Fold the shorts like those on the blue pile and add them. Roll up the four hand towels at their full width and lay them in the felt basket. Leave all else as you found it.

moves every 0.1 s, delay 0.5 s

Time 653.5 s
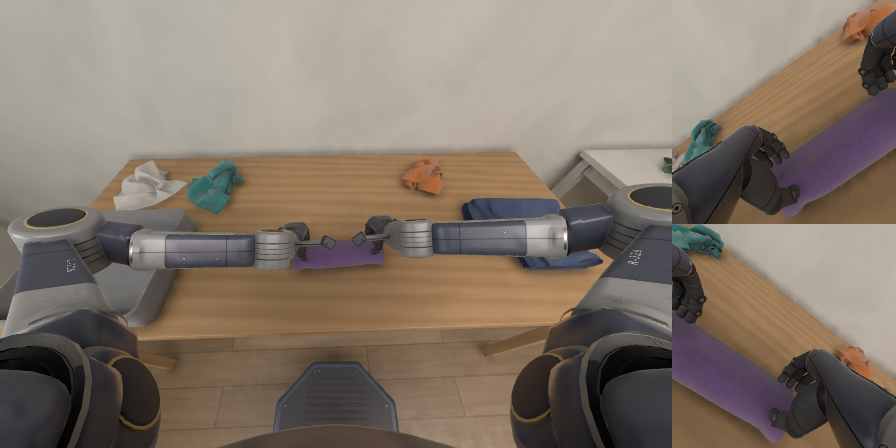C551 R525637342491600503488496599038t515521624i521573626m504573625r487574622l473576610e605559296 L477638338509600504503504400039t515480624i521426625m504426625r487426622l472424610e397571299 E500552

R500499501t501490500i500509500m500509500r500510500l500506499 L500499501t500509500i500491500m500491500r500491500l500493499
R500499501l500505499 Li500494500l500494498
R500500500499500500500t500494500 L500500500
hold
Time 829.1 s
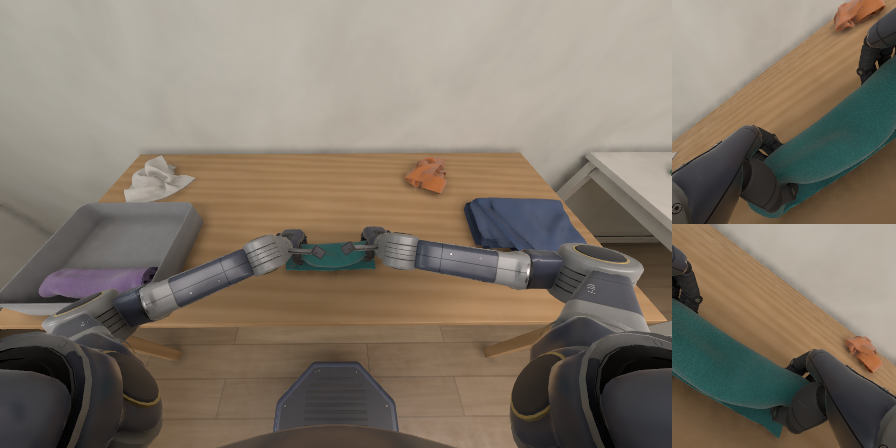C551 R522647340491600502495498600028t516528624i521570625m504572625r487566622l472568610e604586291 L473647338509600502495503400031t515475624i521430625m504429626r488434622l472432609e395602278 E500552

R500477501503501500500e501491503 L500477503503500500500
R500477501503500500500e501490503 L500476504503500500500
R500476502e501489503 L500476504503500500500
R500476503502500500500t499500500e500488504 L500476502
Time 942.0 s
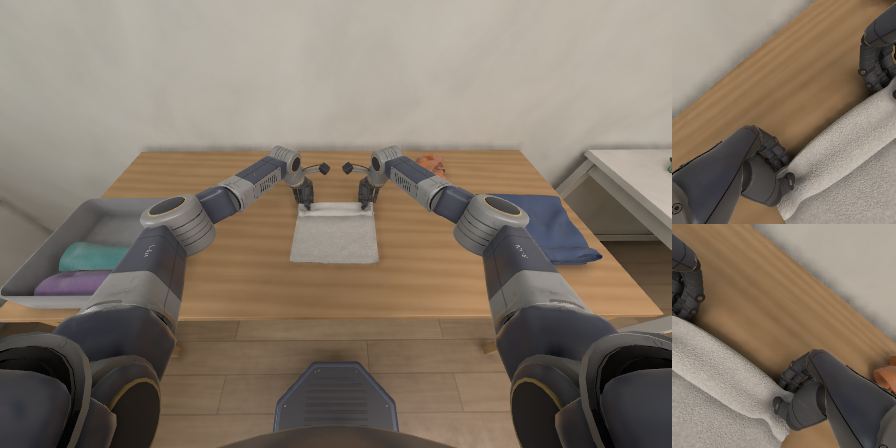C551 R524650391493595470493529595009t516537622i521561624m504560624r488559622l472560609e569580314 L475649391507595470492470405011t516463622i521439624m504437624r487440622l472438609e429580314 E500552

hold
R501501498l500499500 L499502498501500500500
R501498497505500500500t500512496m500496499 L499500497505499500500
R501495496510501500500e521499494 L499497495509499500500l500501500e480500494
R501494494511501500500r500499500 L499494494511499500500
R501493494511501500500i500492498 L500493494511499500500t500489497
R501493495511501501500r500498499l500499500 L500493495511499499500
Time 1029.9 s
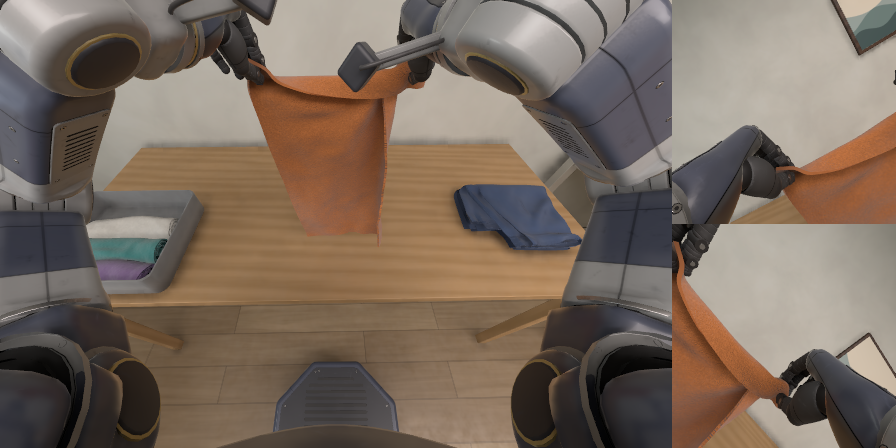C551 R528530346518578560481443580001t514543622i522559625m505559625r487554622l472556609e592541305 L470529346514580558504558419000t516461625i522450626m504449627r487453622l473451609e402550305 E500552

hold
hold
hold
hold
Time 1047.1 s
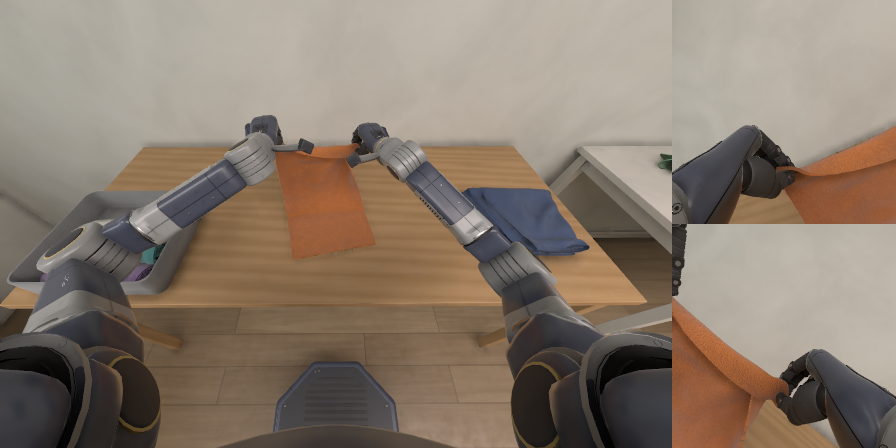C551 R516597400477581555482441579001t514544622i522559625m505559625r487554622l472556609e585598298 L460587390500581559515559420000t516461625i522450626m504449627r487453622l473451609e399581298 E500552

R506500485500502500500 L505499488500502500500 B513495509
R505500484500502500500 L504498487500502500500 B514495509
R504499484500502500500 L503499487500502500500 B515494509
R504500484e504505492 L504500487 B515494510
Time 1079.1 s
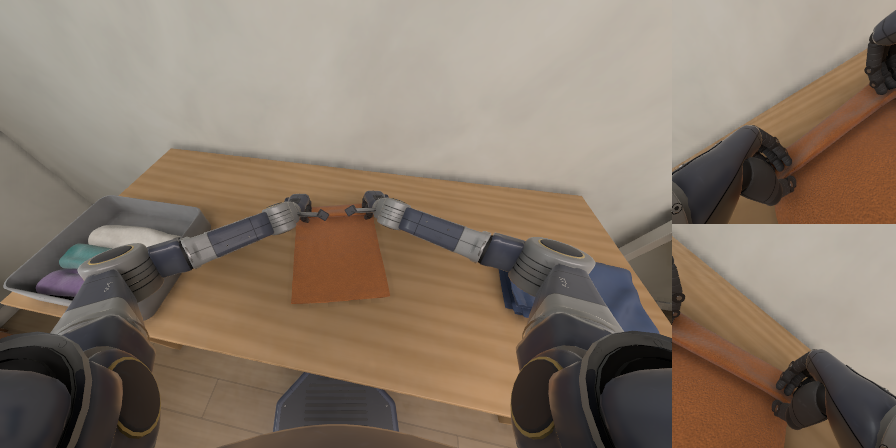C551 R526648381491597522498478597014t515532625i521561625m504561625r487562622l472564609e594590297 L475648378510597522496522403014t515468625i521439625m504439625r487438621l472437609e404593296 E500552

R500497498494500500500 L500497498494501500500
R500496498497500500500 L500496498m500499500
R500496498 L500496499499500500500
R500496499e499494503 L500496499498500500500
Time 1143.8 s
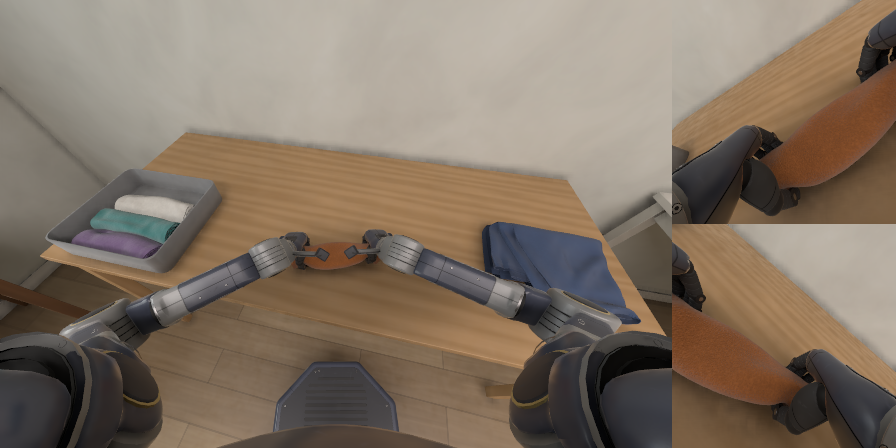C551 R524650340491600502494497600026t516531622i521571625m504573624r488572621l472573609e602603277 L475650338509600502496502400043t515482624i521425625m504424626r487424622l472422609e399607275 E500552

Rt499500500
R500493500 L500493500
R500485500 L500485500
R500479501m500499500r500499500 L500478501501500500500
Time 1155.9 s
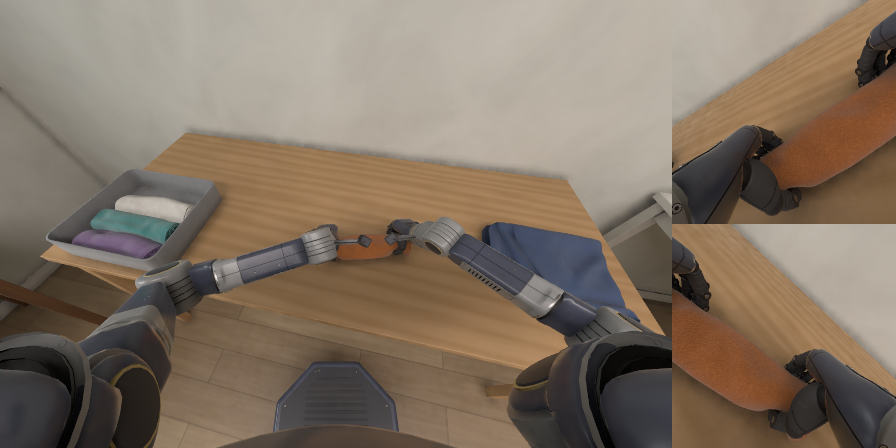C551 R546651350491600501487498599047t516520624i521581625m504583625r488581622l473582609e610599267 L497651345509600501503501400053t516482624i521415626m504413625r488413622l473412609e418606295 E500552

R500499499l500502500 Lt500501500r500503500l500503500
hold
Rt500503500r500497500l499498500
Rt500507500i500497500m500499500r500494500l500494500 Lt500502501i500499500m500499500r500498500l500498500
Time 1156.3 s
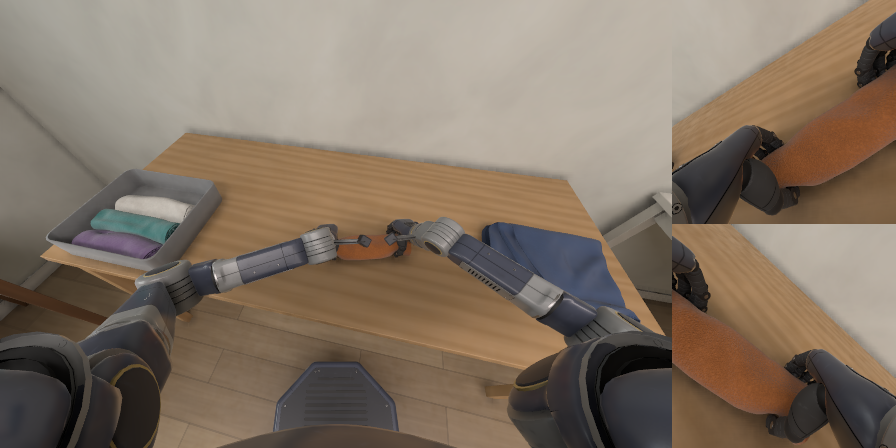C551 R546651350491600500487498599059t515511624i521585625m504585625r488585622l472587609e610599267 L497651345509600501503501400046t515480624i521420626m504419625r488422622l473421609e418606295 E500552

Rt500512500i500495500m500497500 Lt500504501m500498500r500495500l500494500
Rt500517499i500492500m500495500r500496500 Lt500506500i500498500m500497500r500493500l500492500
Rt501517498i500491500m500494500r500497500l500498500 L500499499501500500500t500502500i500501500m500501500r500497500l500496500
Rt501515498i500490500m500493500r500495500l500496500
Rt500511498i500491499m500493500r500493500l500493500 Lt500496500i500504500m500504500r500504500l500504500
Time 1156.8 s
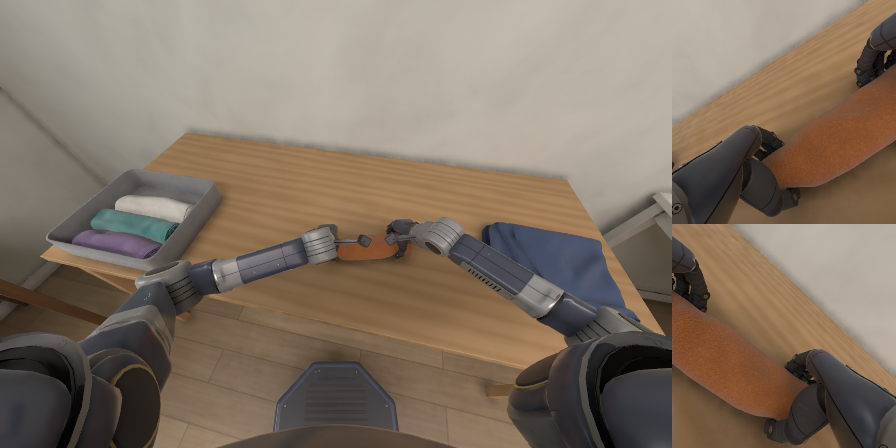C551 R546651350491600500487498599064t515508624i521587625m504587625r488586622l472587610e610599267 L497651345509600501503501400046t515482624i521421626m504421625r488425622l472424609e418606295 E500552

Ri500492499m500493500r500492500l500493500 Lt500494500i500502500m500501500r500505500l500505500
R500499499501500500500i500494499m500494500r500493500l500493500 Lt500487498i500505499m500502499r500505500l500505500
Rt500501501r500494500l500495500 L499499499t501482497i500509499m500504499r500504500l500504500
Rt500502500i500497500m500497500r500495500l500496500 Lt501483497i500510499m500505500r500503500l500503500
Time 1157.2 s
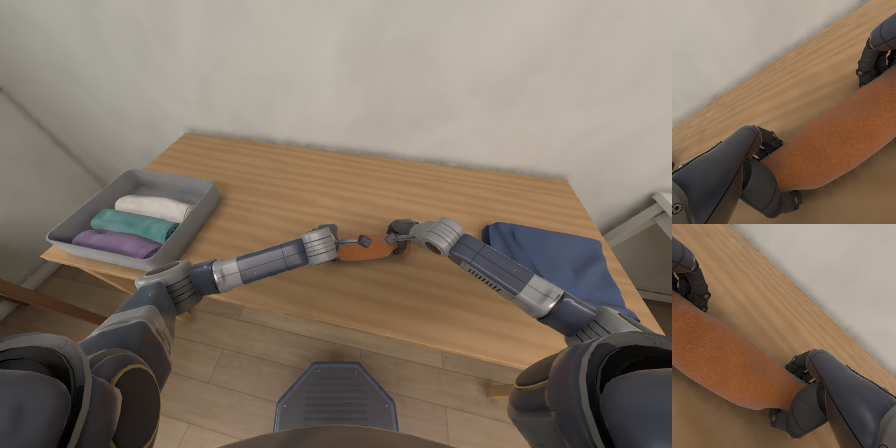C551 R546651350491600501487498599040t516525623i521579625m504582625r488581622l473583609e610599267 L497651345509600502503502400052t515487624i521419626m504420625r488420622l472417609e418606295 E500552

Rt500505499i500495499m500496499r500496500l500497500 Lt501488498i500508499m500505500r500504500l500504500
R499500499t500508498i500494499m500496499r500496500l500497500 L499500500501499500500t500491498i500507499m500506500r500505500l500505500
Rt500510497i500493499m500496499l500497500 Lt500493498i500506499m500506499r500506500l500506500
Rt500510497m500496499 L500499499t500493498i500506499m500505499r500505500l500505500
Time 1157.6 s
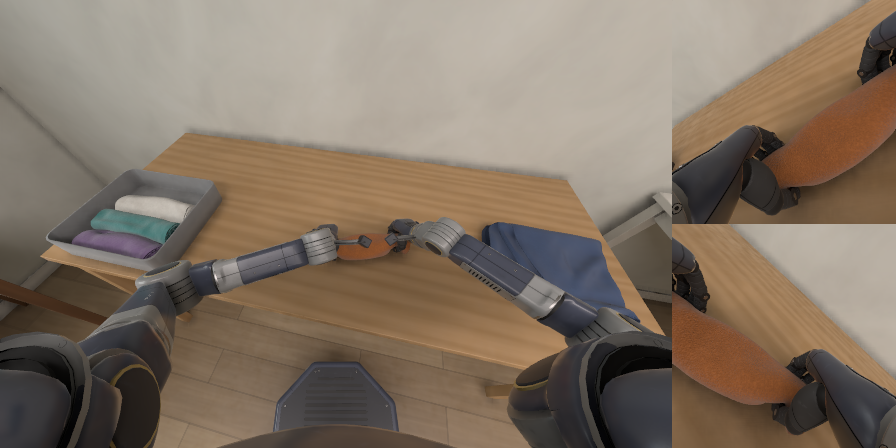C551 R546651350491600501487497599026t516531622i521571625m504574625r488573622l472574609e610599267 L497651345509600502502502400041t515479624i521423625m504422625r488425622l472423609e418606295 E500552

Rt500509498i500494499m500497500r500498500l500498500 Li499506499m500504499r500504500l500504500
Rt500507498i500495499r500498500 Lt500495499m500503500r500503500
Rt500506499r500497500 Lt500496499i500504499
Rt499504500i500496500l500498500 Lt500497500i500503500r500502500l500502500
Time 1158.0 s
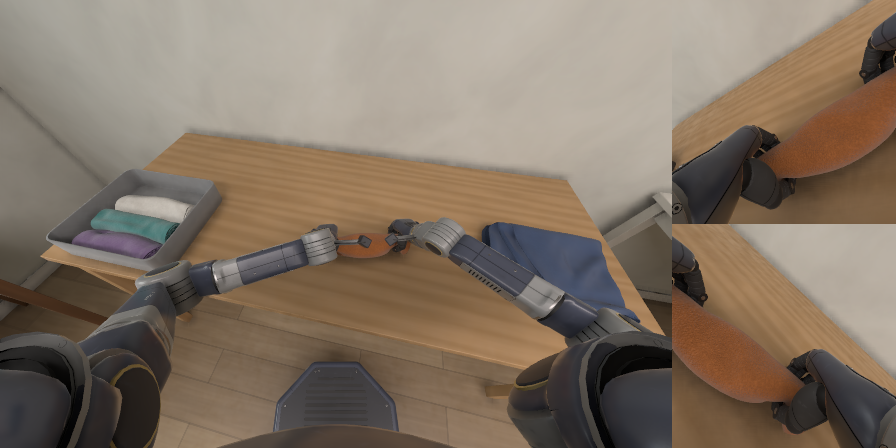C551 R546651350491600501487497599023t516532622i521569624m504571624r488569622l472570609e610599267 L497651346509600503503503400022t516466622i521431624m504428625r488429622l472427609e418606295 E500552

R500498499t499500500i500498500m500499500 L499498499t499501501i500501500r500502500
R500491499t499499500i500499500r500497499 L499491499t499502501m500501500
R500484499l500499500 L499484499499501500500t499502501i500501500r500502500l500502500
R499483500t499500500m500499500 L499483500500501500500t499502500
R499484500501500500500t499500500i500499500 L499485500502500499500t500502500i500500501e499493506
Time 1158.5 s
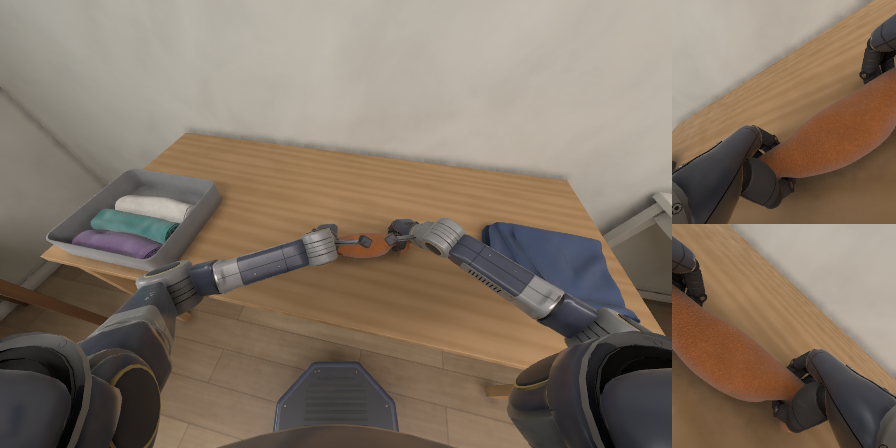C551 R546651350491600501486497599020t516533623i521567625m504569625r487567622l472568609e610599267 L497650346508600503503503400017t516465622i521434624m504432625r488434622l472433609e418606295 E500552

R499486500502500501500 L499486500502499500500t500501500
R500486501503501501500t499500500e503495501 L499486500502499500500
R500486501i500499500 L500487500502500500500t500500501
R499487500501500500500 L500487501r500501500
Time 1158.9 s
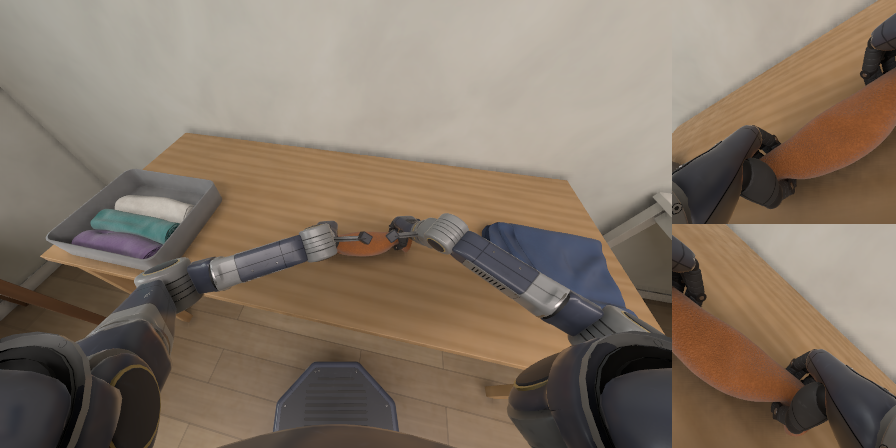C551 R546646349491600501487497599023t516530623i521568625m504568625r487565622l472566609e611598267 L497646345508600502503502400021t516469624i521433625m504433625r488436622l472435609e418605296 E500552

R499487500501500500500 L500487501501500500500
R499487501502500500500 L499488500r500502499l501501500
R499492500t500500501 L499492500501500500500m500501501
Rm500500501
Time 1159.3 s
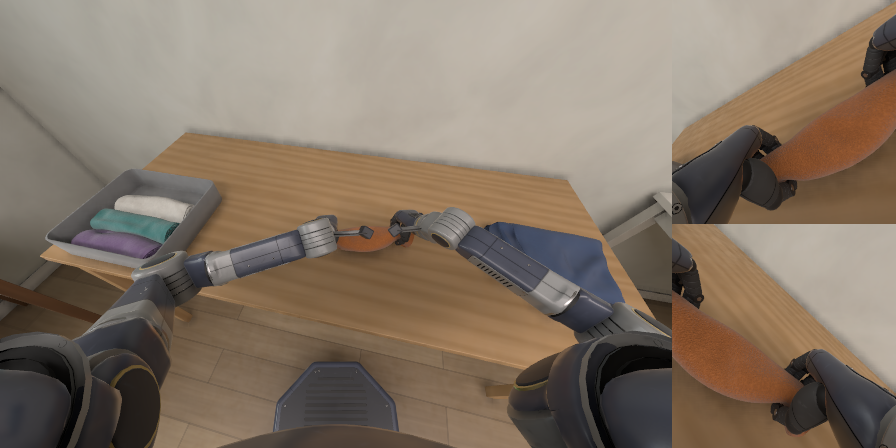C551 R546640350490599504487494599024t515529624i521568625m504568625r487564621l472566609e612595268 L497640346509599506504505400023t516471624i521433626m504433625r488437622l472436609e417602298 E500552

Li500501499r500501500l500501500
Rt500502500r500498500l500499500 Lt500498500m500501500
Rm500499500l500498500 Li500502500
Rr500498500 Lr500501500
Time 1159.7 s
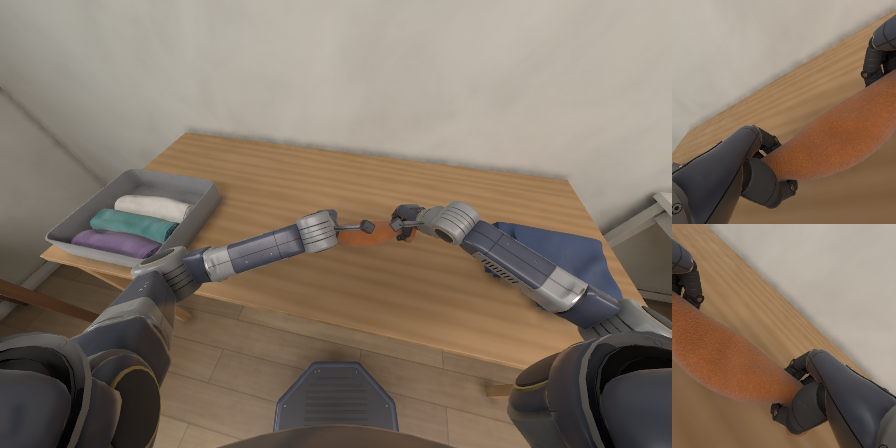C551 R546635351490599506487493599025t515528624i521568626m504568625r487564621l472566609e613593269 L497635347509599507503507400024t516471625i521433626m504433625r488438622l472436609e418601299 E500552

R497495499t500502499 L497495499501500500500
R493487499501501500500 L493487500502501500500m500502500r500502500l500501500
R490480499502501500500i500498500 L490481501502501500500
R490479499503501500500 L489479501502501500500t499498499i500502499e491491501
R489481499r500499500 L488480501502501500500l500501500e489490501
R487483499502501500500 L487483502502501500500r500501500e489492499
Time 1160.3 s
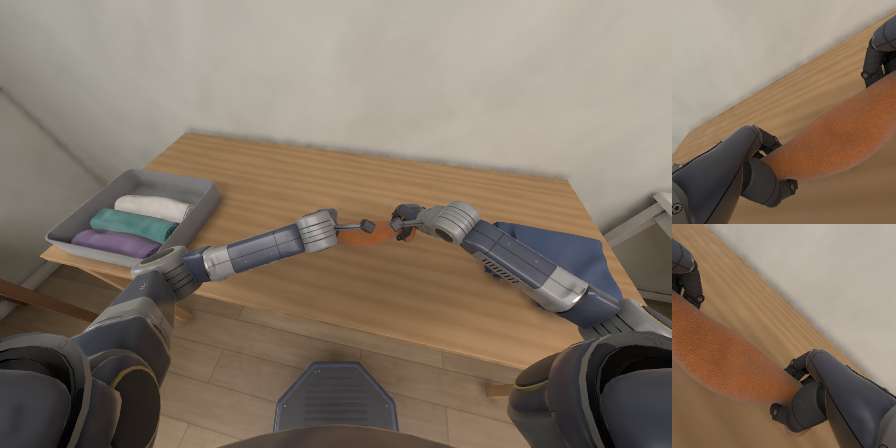C551 R546635351490599506487493599025t515528625i521568626m504568626r487563622l472564609e613593269 L497634347508599507503507400022t516471625i521434626m504434626r488439622l473437609e418601300 E500552

R487484500502502500500 L487484502502501500500t500498500i500501500e488494497
R487484500502502500500 L487484502502501500500e488494497
R486484499501502500500 L486485502501502500500
R486484499501502500500 L486485502501502500500
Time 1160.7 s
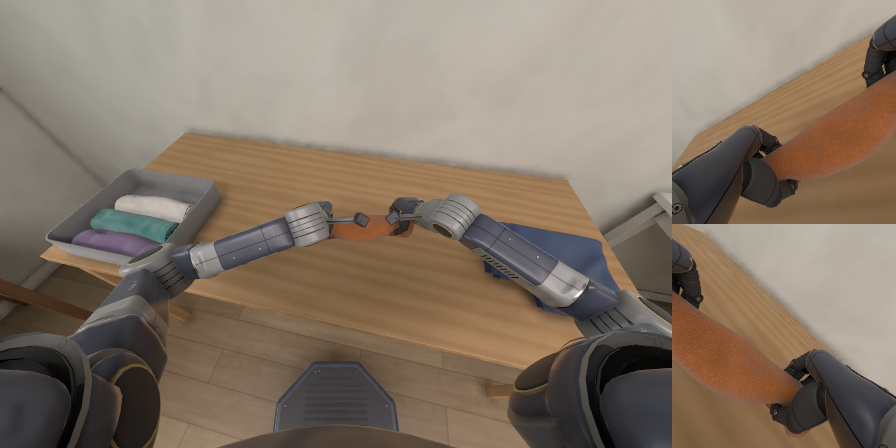C551 R542627351490599509489490599025t515528624i521568626m504568626r487563622l472564609e612592272 L493627348509599510502510401021t515470625i521435625m505435626r488440622l473438609e415598300 E500552

R485485499501502500500t500502500e492493518 L485485502
R482486500501502500500e491492520 L482486503501502500500
R480488500501502500500e488494521 L481488504
R480488500500502500500e486495521 L480488503500502500500
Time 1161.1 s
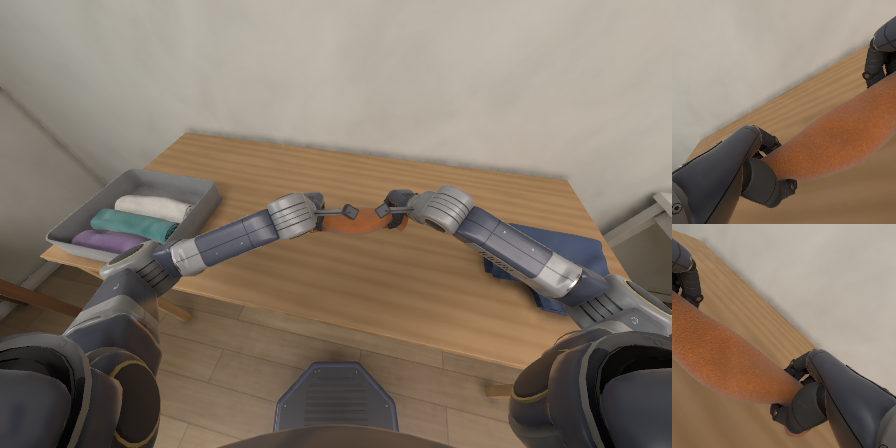C551 R536620351490599512491487599025t515528624i521567626m504568626r487563622l472564609e610590278 L487620349509599513500513401020t515470625i521435625m504435626r488440622l472439609e410595299 E500552

R485491499500502500500e487495517 L485491502500502500500
R493495499e494497508 L493495501
hold
hold
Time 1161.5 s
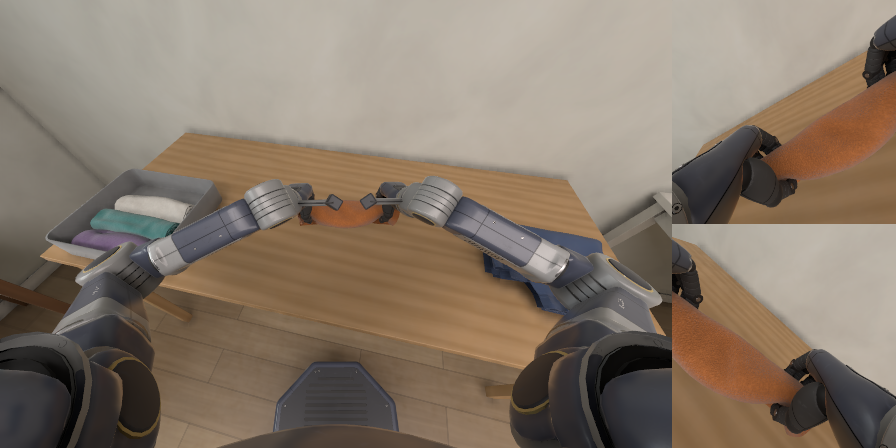C551 R530615352491599513494486599025t515528624i521567626m504568626r487563622l472564609e606588286 L481614351509599514498514401020t515470625i521435626m504435626r488440622l472439609e404593296 E500552

R500500499 L500500499
B500501500
B500504499
B501510498
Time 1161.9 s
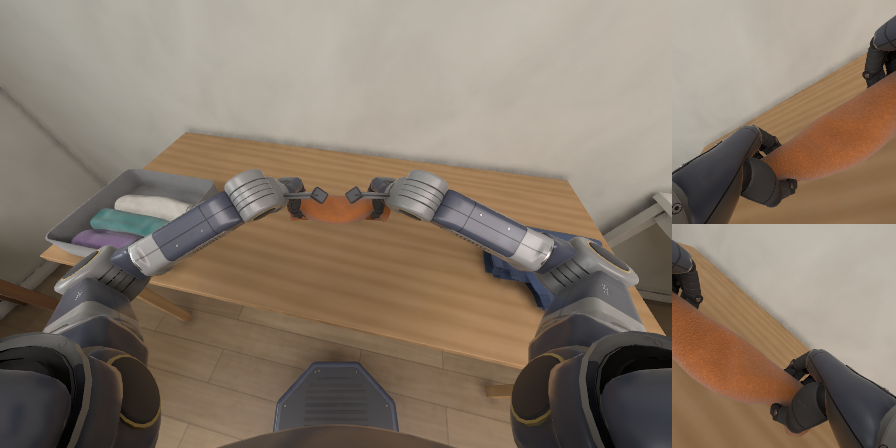C551 R524611352491599514497486599025t515528625i521567626m504568626r487563622l472564609e602586293 L475611352509599514495514401020t516470625i521435626m504435626r488441622l472439609e400591293 E500552

B502516497
B502522497
B502527496
B503533494
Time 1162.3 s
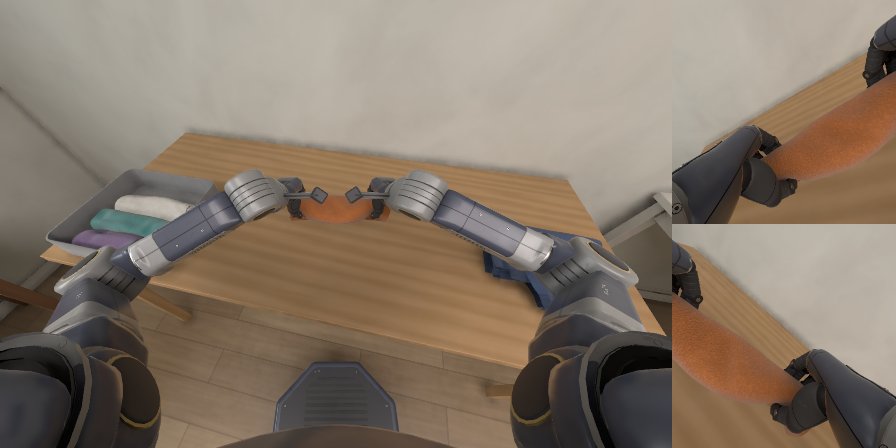C551 R524611352491599514497486599025t515528625i521567626m504568626r487563622l472564609e601586293 L475611352509599514496514401020t516470625i521435626m504435626r488441622l472439609e399591293 E500552

B504538493
B504543493
B504547492
B505551491
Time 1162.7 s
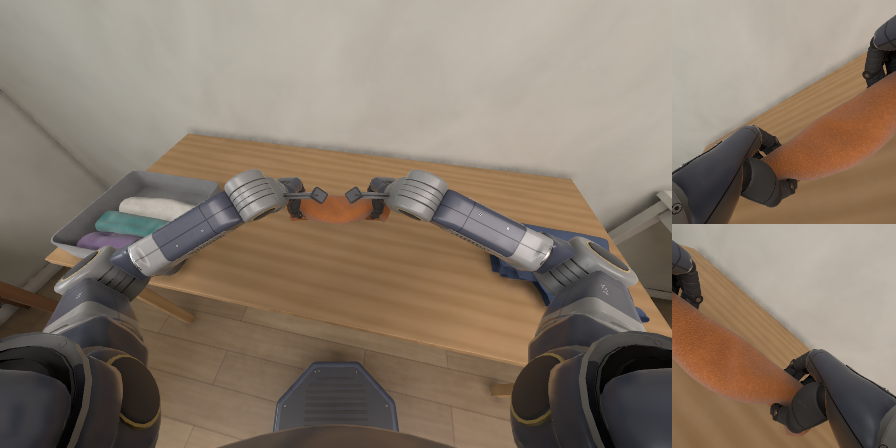C551 R524611352491599514497486599025t515528625i521567626m504568626r487563622l472564609e602586293 L475611352509599514496514401020t516470625i521435626m504435626r488441622l472439609e400591293 E500552

B506555491
B506559490
B506562489
B506565489
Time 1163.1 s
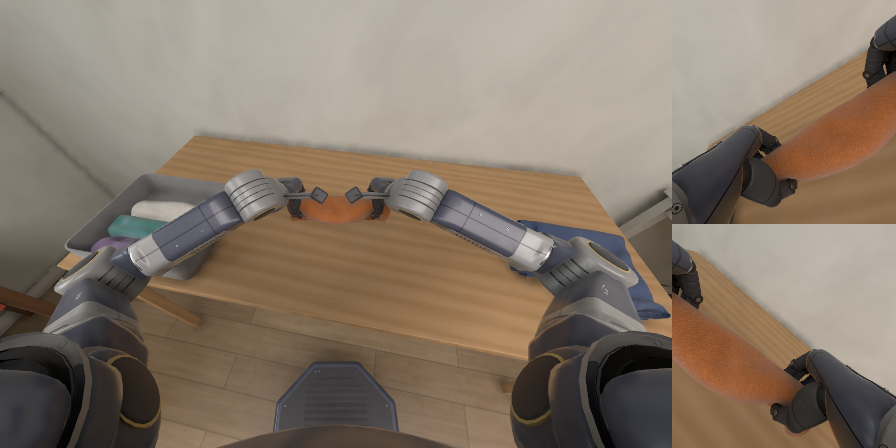C551 R524611352491599514497486599025t515528625i521567626m504568626r487563622l472564609e603586293 L475611352509599514496514401020t516470625i521435626m504435626r488441622l472439609e401591292 E500552

B506568489
B507569488
B507570488
B507571488
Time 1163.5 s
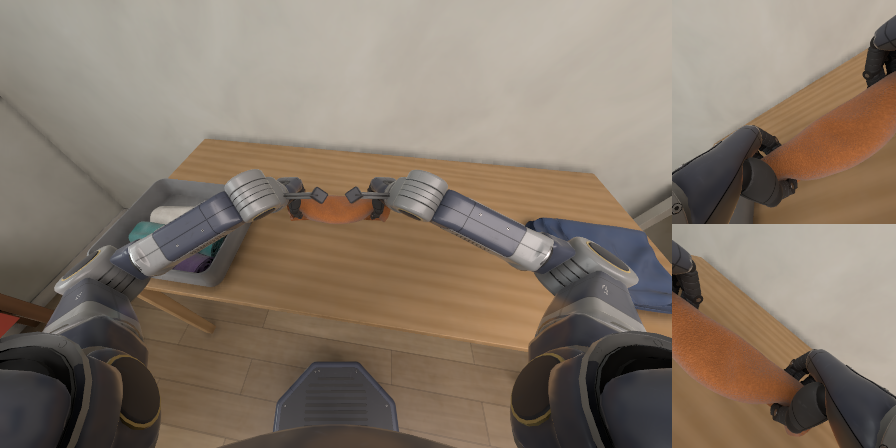C551 R524611352491599514497486599025t515528625i521567626m504568626r487563622l472564609e604586293 L475611352509599514496514401020t516470625i521435626m504435626r488441622l472439609e402591292 E500552

B507572488
B507572488
B507572488
B507571488
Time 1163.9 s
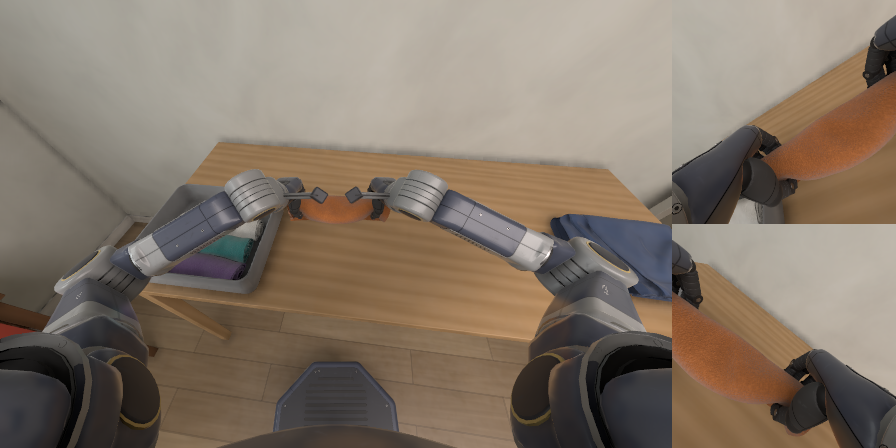C551 R524611352491599514497486599025t515528625i521567626m504568626r487563622l472564609e605586293 L475611352509599514496514401020t516470625i521435626m504435626r488441622l472439609e403591292 E500552

B507569488
B506567489
B506564489
B506561489
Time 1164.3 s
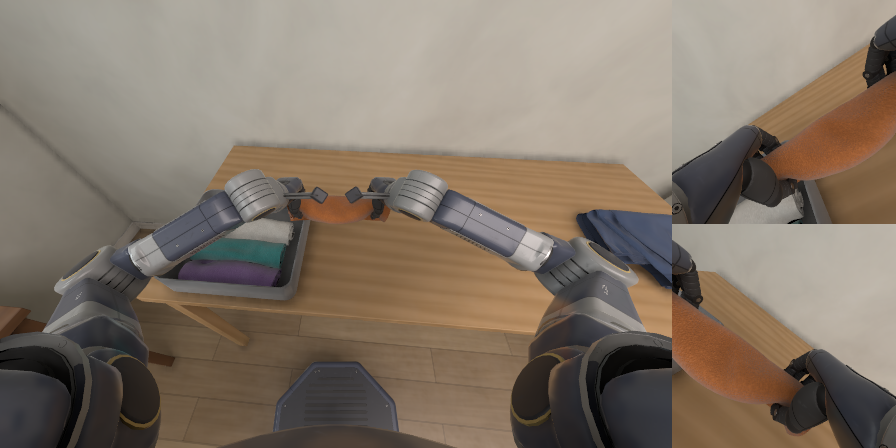C551 R524611352491599514497486599025t515528625i521567626m504568626r487563622l472564609e605586293 L475611352509599514496514401020t516470625i521435626m504435626r488441622l472439609e403591292 E500552

B506558490
B505555491
B505551491
B505547492
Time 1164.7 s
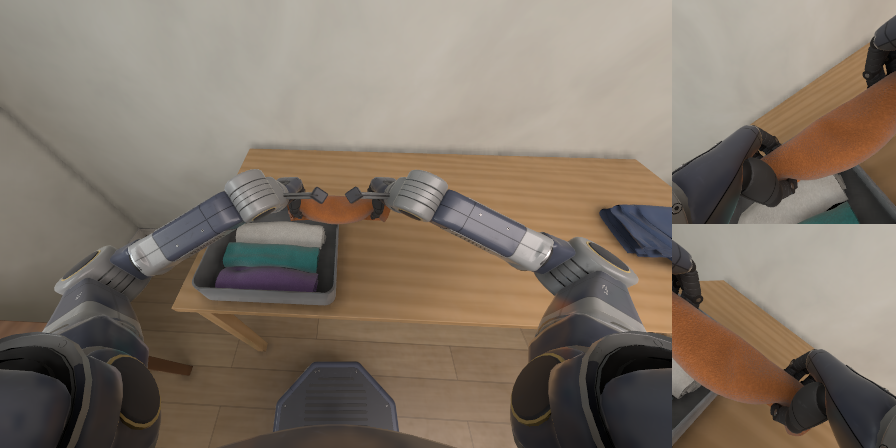C551 R524611352491599514497486599025t515528625i521567626m504568626r487563622l472564609e605586293 L475611352509599514496514401020t516470625i521435626m504435626r488441622l472439609e403591292 E500552

B504542493
B503537494
B503532495
B502527495
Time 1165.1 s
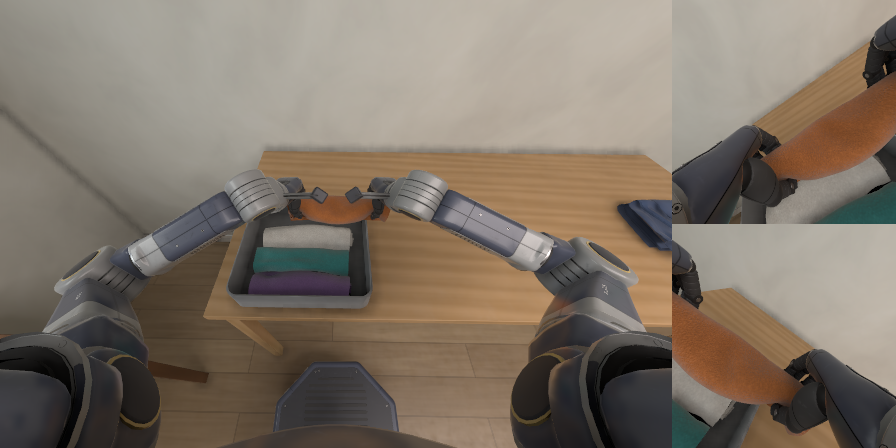C551 R524611352491599514497486599025t515528625i521567626m504568626r487563622l472564609e604586293 L475611352509599514496514401020t516470625i521435626m504435626r488441622l472439609e402591292 E500552

B502521496
B501515497
B501509499
hold
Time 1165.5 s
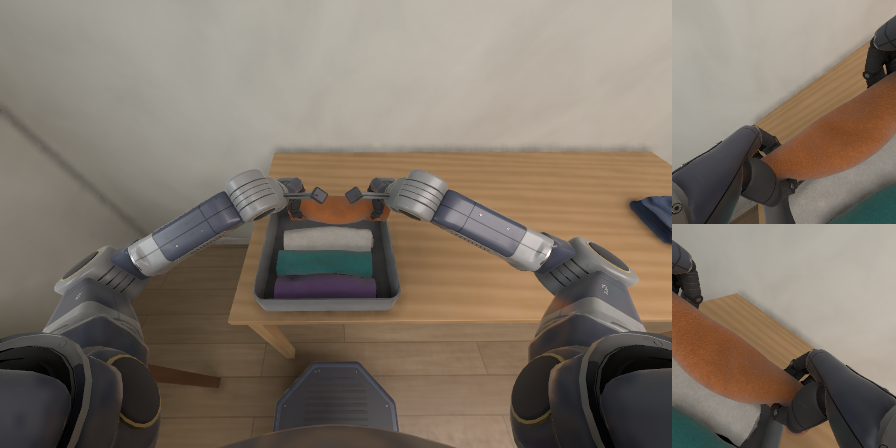C551 R524611352491599514497486599025t515528625i521567626m504568626r487563622l472564609e604586293 L475611352509599514496514401020t516470625i521435626m504435626r488441622l472439609e402591293 E500552

hold
hold
hold
hold
